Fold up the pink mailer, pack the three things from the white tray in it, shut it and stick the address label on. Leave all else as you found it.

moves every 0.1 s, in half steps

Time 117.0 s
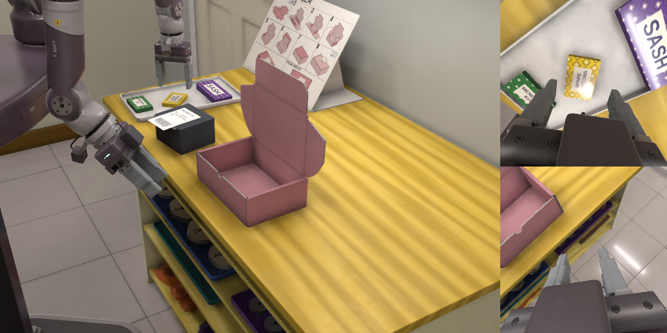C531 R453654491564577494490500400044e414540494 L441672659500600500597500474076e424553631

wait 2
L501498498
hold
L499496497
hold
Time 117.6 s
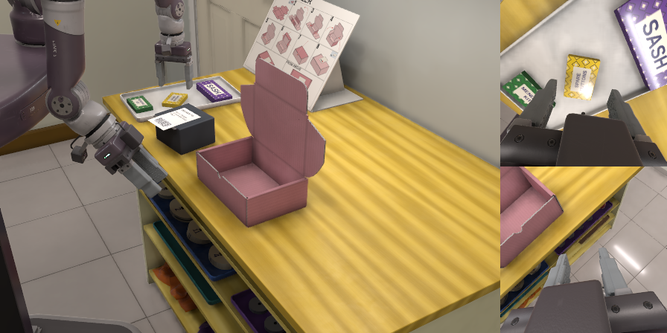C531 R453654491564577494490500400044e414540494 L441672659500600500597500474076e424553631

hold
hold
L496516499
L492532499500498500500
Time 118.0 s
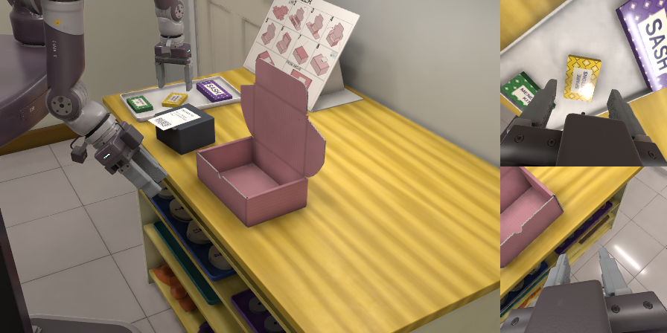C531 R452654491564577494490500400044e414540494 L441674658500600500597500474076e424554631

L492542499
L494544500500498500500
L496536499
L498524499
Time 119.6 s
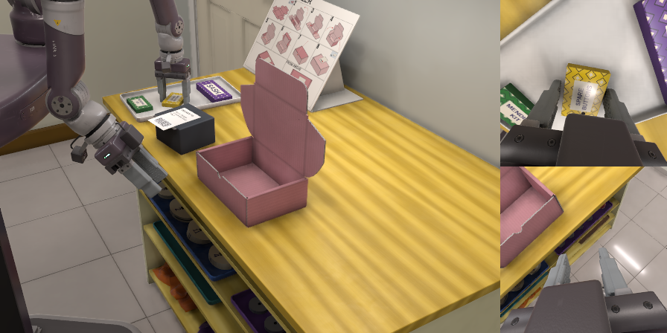C531 R453654491564577494490500400044e414540494 L440685659500600499597500475061e425564634

hold
L499498497502500501497
hold
L498498499500500500497
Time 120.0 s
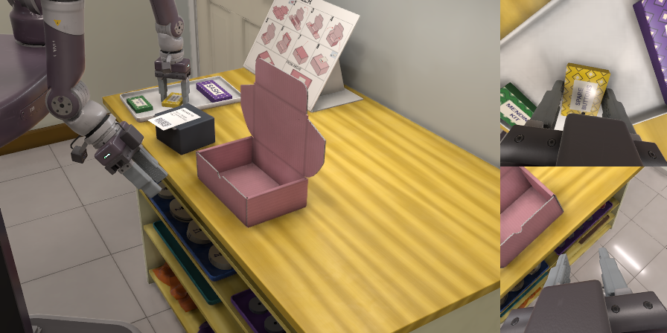C531 R453654491564577494490500400044e414540494 L440684659499600500597501475058e425564633

hold
L498498499500500500497
hold
L499498497500500500497
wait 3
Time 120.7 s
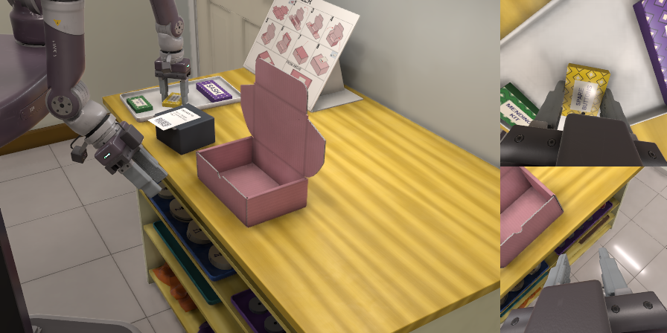C531 R453654491564577494490500400044e414540494 L440684659499600500597500476052e425564633

L498478499
L499456496
L503438484501504498500
L507430466500510500500
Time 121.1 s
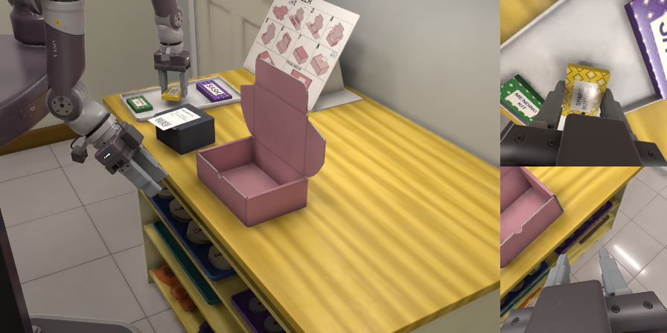C531 R453654491564576494490500400044e414541494 L440677657500600500597500474052e425556631

L513430439500516500500
L520438416497522501500
L525456401494524504500
L527474395492524506500
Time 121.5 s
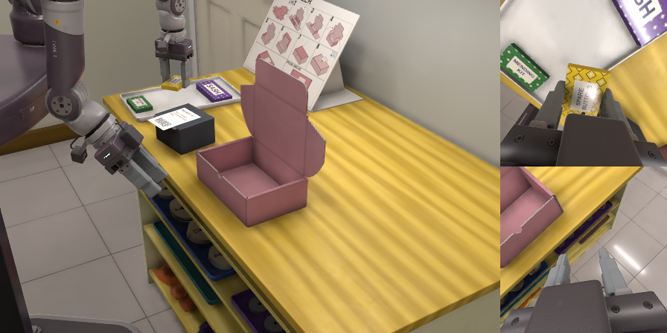C531 R452654491564576494490500400044e414541494 L444665644499600500593501462052e429542620

L528482391491524508500
L527486389493524508500
L526486385494524506500
L528486387494524504500
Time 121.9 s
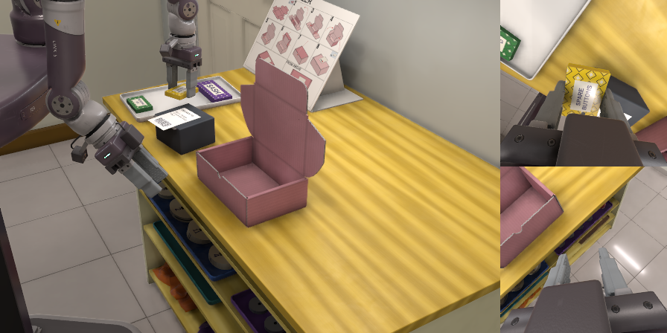C531 R453654491564577494490500400044e414540494 L451661617492600496583504444052e437537606

L528486387496524505500
L528486387499522504500
L533488391500522500500
L540490393501520496500
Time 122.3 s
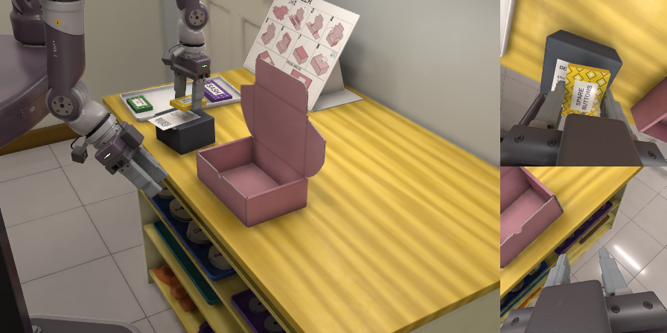C531 R453654491564577494490500400044e414540494 L457658596489599497573506432052e444535588

L550494396501518492500
L559496399501516490500
L565498403500514487500
L566498404498514487500
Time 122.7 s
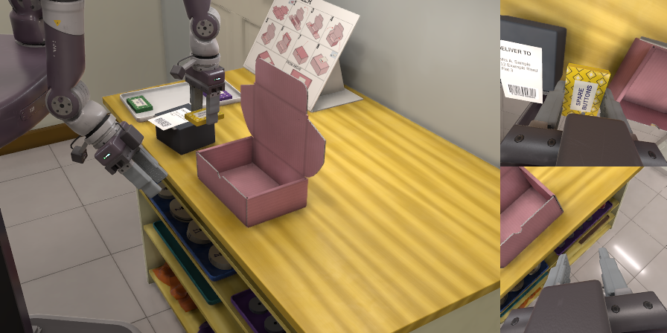C531 R453654491564577494490500400044e414540494 L469657574494600501564504423052e447535570

L566498406499514491500
L564500405499514496500
L560506410499514497500
L555518421496514499500
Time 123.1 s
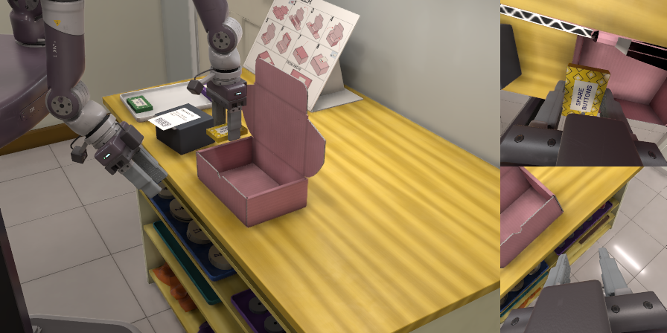C531 R453654491564577494490500400044e414540494 L485658552499600501554501416052e450541557

L539548445
L520578469
L509592486
L501590496499502497500
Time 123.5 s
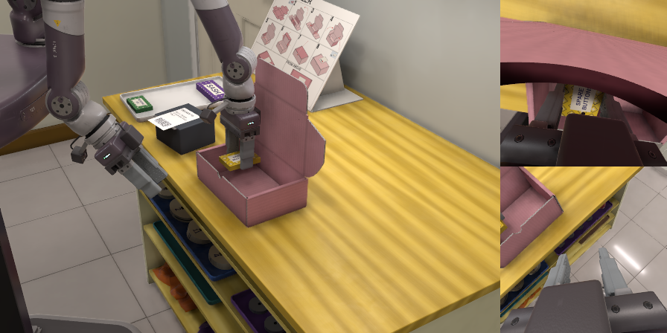C531 R453654491564577494490500400044e414540494 L491673544499600500551501414052e456556552

L498568499
L498542499
L498520499
L498508499501500498513
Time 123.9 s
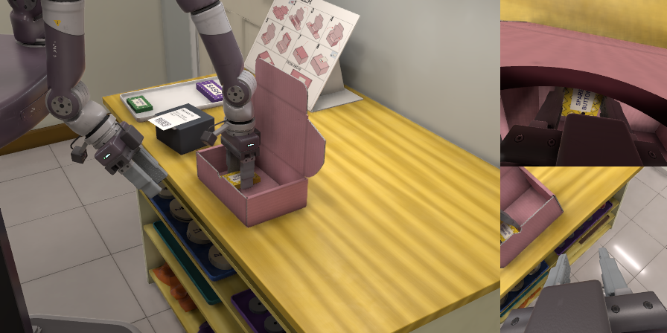C531 R453654491564577494490500400044e414540494 L491684544500600500550500414052e458565551

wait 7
L497498501
hold
hold
hold
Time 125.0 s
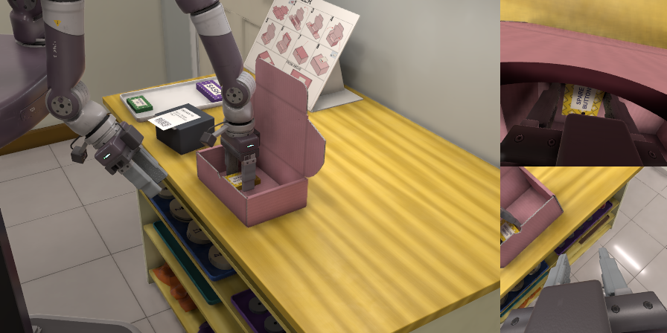C531 R453654491564577494490500400044e414540494 L491684544500600500550500414065e458565551

L498466499
L497432501
L494408506
L487400515499498502500
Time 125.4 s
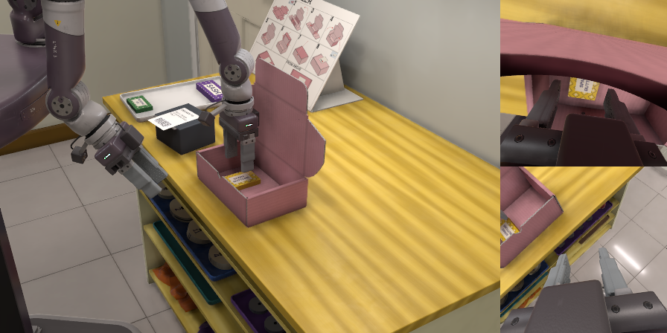C531 R453654491564577494490500400044e414540494 L490669545501600500550500414065e456554552

L471418537499488502500
L455448561500476500500
L442472584501470503500
L430486600501468504500
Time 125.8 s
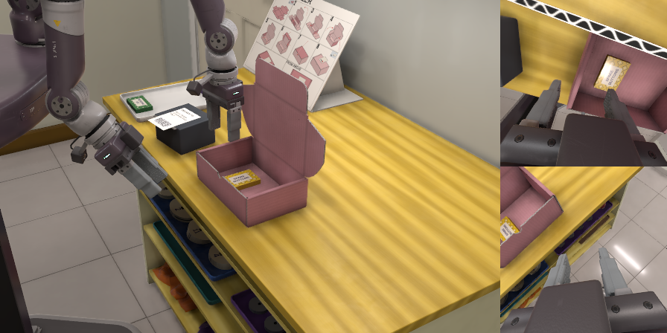C531 R453654491564577494490500400044e414540494 L480659560500600500565500424065e450540561

L427494603501466509500
L425494604502466513500
L425494602500466513500
L425496602500466513500
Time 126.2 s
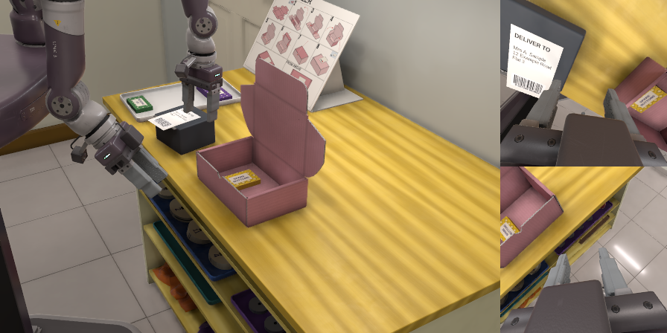C531 R453654491564577494490500400044e414540494 L464658582492600498582505443065e446535577

L425496602499466510500
L425496604499464508500
L423500603499460508500
L423502602500454506500
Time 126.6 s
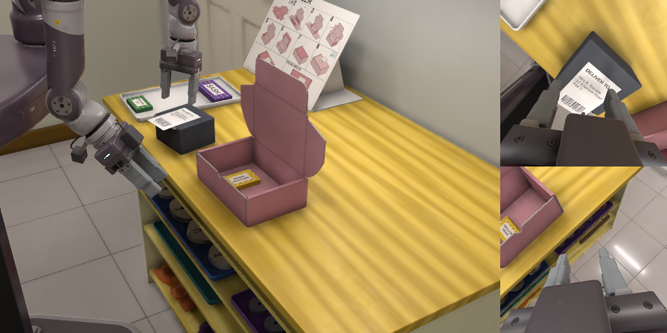C531 R453654491564577494490500400044e414540494 L450658602488599493593509464065e439534596

L423504602501450504500
L425504602502450501500
L425506602504450499500
L423506602506450500500
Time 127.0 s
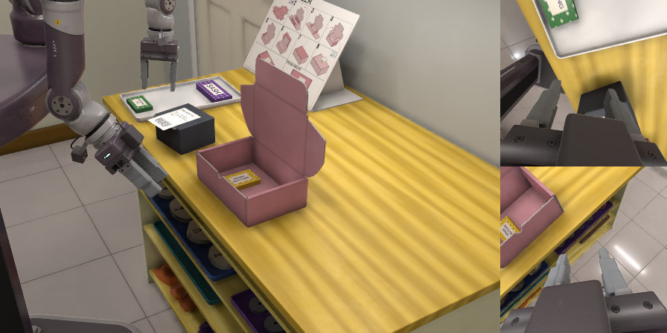C531 R453654491564577494490500400044e414540494 L432660627492599489599509506065e426536615

L423504603509448499500
L428506601511450497500
L433518590514454496500
L442532576514462496500
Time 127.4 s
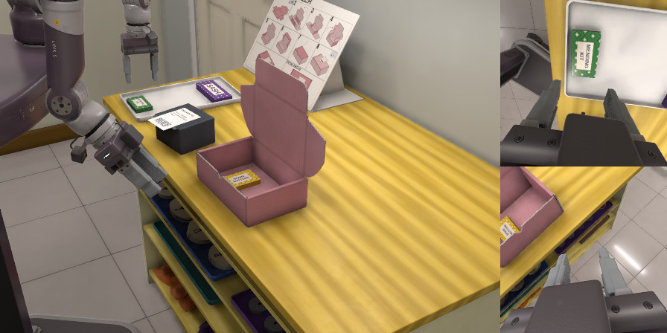C531 R452654491564576494490500400044e414540494 L418663648498600494591504541065e411539628

L465548545513478498500
L486558517511492497500
L497540503
hold
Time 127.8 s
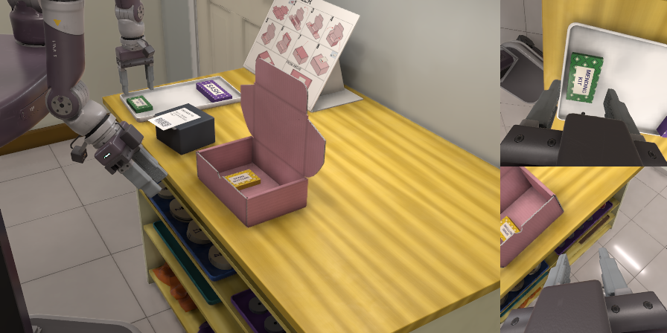C531 R453654491564577494490500400044e414540494 L415673652500600499588500547065e408548634

hold
hold
hold
L498512499500500500460
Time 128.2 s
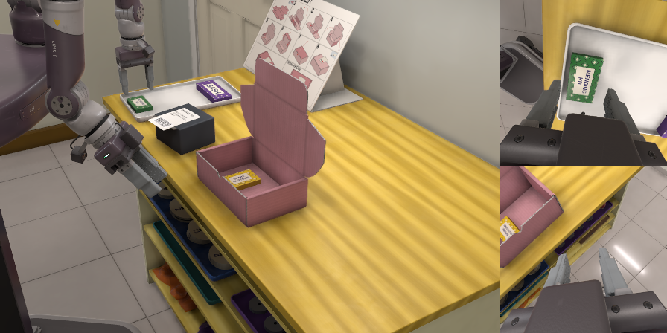C531 R452654491564576494490500400044e414540494 L415672652500600500588500547065e408548634

L499526497499498502460
L497534497500498500462
L497536497
L499530497503500499500
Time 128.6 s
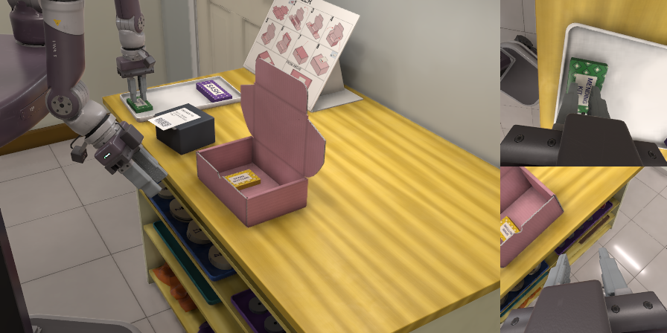C531 R452654491564576494490500400044e414540494 L414681652500600499588500548019e409555636

L501520498
L509510499
L518510497
L526510498
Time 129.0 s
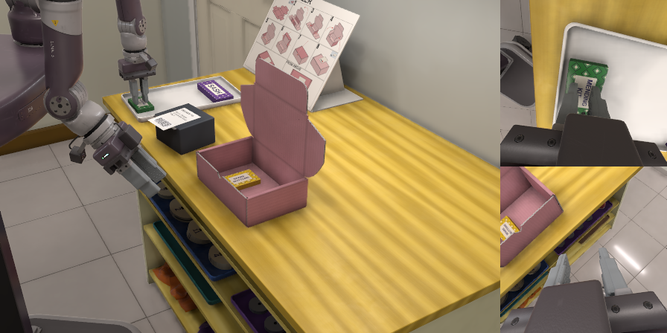C531 R452654491564576494490500400044e414541494 L415681652500600500588500548019e411556636

L526508498
L520494498500500500500
L509478499500500500540
L503464499500500500540
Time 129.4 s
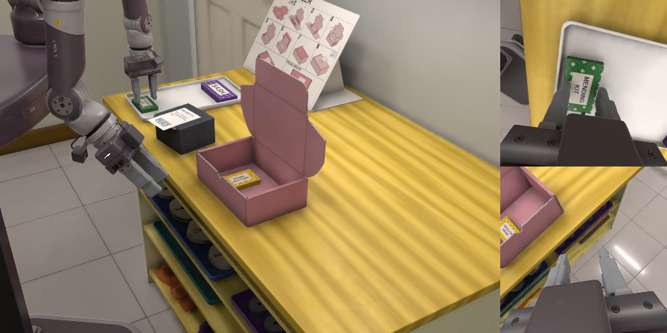C531 R453654491564577494490500400044e414541494 L419679652500600500588500548055e413555634

L497462497500500500527
L497476497
hold
hold
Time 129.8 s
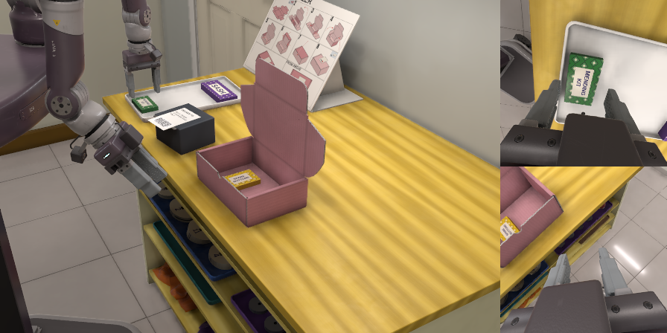C531 R452654491564576494490500400044e414540494 L419675651500600500588500548066e412550633

hold
hold
hold
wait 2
L496512499501500498497
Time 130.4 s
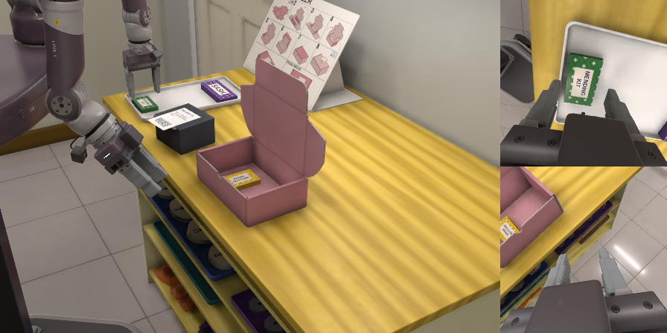C531 R452654491564576494490500400044e414540494 L419675652500600500588500548066e412550633

L493524496
L493530496500498500497
L496530499
L498524499
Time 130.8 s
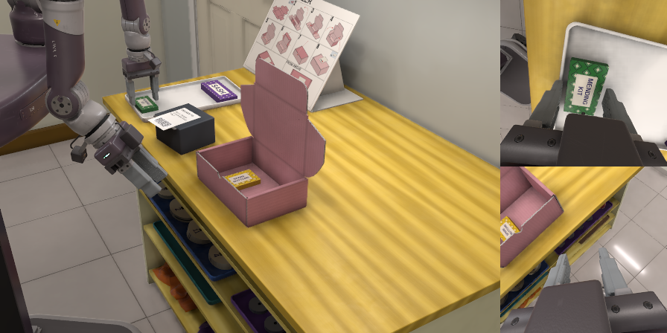C531 R452654491564576494490500400044e414540494 L418681651500600500588500548060e412556635

L499518497
L499520497501500498497
hold
L503520499501500498497
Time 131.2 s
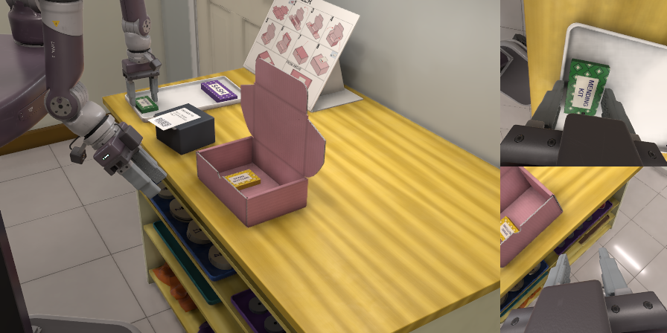C531 R452654490564576494490500400044e414541494 L418681651499600500587501548057e412557635

hold
L504520499502500494497
hold
L506520502504500495497
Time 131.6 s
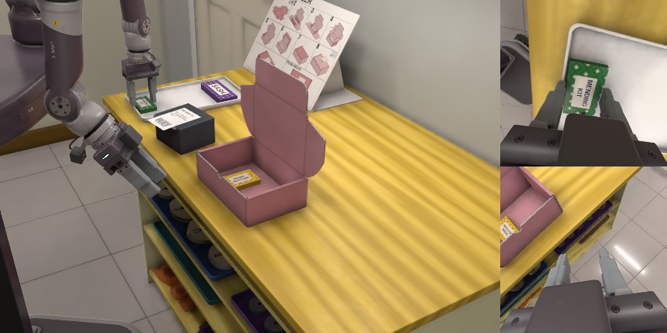C531 R452654490564576494490500400044e414541494 L417681651498600499587502548052e413557636

hold
hold
hold
L503520497502500494497
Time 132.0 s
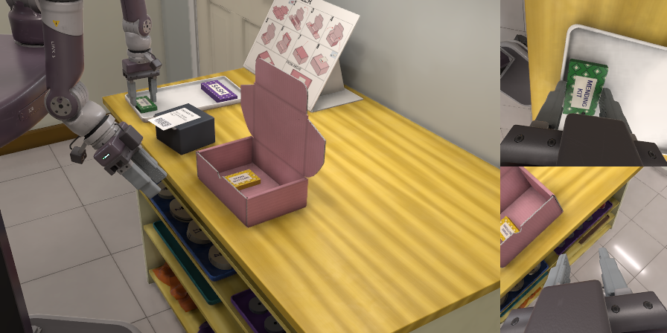C531 R452654490564576494490500400044e414541494 L418681651498600499587502548051e413557635

hold
hold
hold
hold
R501498503
